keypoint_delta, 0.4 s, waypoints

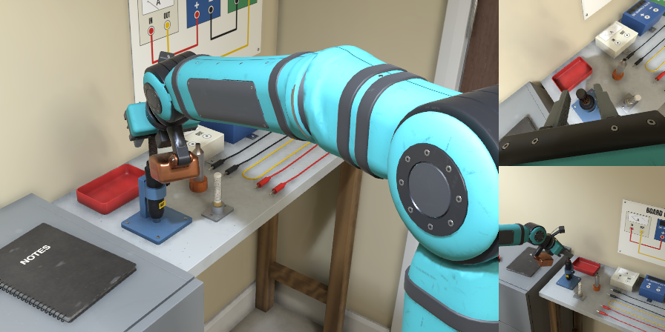R -154 540 1040, -29 71 65, 92 0 40, 40. Camera 723, 1 50 87, 100 -3 0

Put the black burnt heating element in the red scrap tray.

R500503500537500516464500484
